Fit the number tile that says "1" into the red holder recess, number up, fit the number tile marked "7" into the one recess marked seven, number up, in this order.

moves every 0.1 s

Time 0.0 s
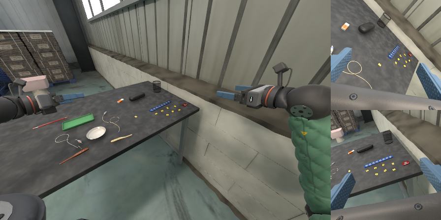C535 R566549358452524584587500550110e653640276 L400562363547526584585459466110e323516205

R501499499 L501498499500500500460
L507499505500500500460
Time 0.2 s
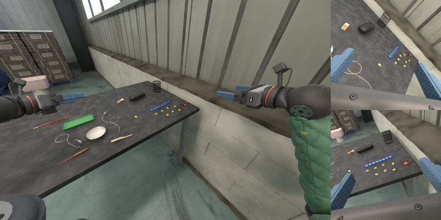C535 R566549358452524584587500550110e653640276 L400562363547526584585459466093e323516205

L516501515500500500460
L527503526500500500460
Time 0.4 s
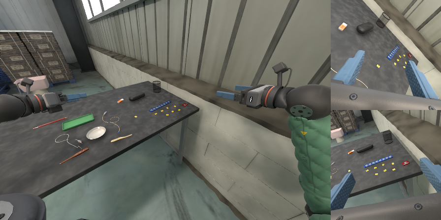C535 R566549358452524584587500550110e653640276 L404562368547526584585459466069e321518211

L536504534500500500460
L540505536500500500470
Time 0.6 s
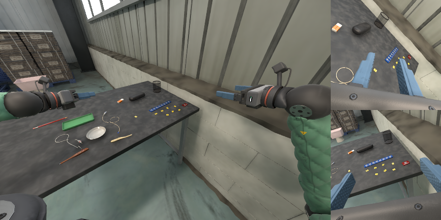C535 R566550358452524584587500550110e653640276 L412564375547527584585459466030e316523224

L542506535e485534577
L544506534e490540580
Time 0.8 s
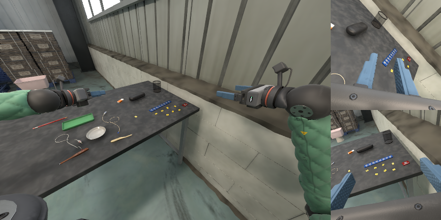C535 R566550358452524584587500550110e653640276 L419565381547527584585459466029e313529240

R501498497 L543507533
L543508533
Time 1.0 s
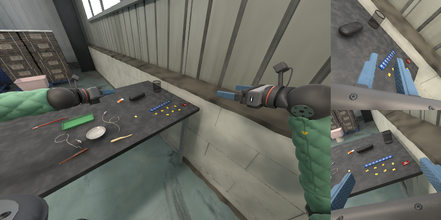C535 R566549357452524584587500549110e653640276 L430567391547527584585459466029e312537256

L544509533
L545511532
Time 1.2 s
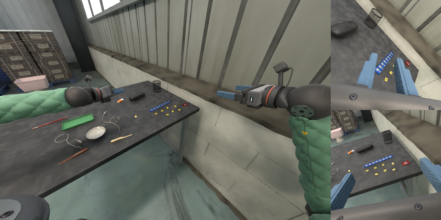C535 R566549357452524584587500549110e653640275 L440570398547527584585459466029e313547272

L544512531
L544513529
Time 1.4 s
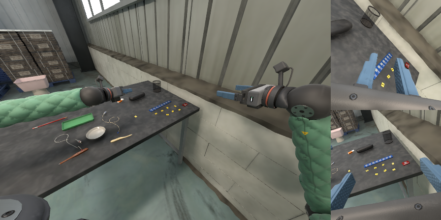C535 R566549357452524584587500549110e653640275 L449573405547527584585459466029e316558287

L546513528e528547565
L544513527500500501500e532540560
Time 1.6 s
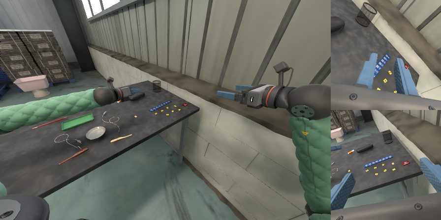C535 R566549357452524584587500549110e653640275 L456576410547527584585459466029e322567300

L545515526499502503500e534536556
L542516524496506506500e533526549
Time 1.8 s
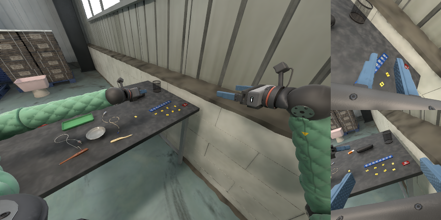C535 R566550357452524584587500549110e653640275 L468581417548530582585461464029e328575312

L539514521494510509500
L538514519492512512500
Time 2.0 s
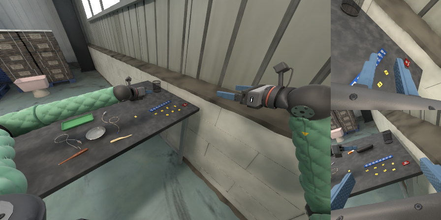C535 R566549357452524584587500549110e653640275 L476584422552538577585465459029e335578321

L537514518492513513500
L537515518493513513500
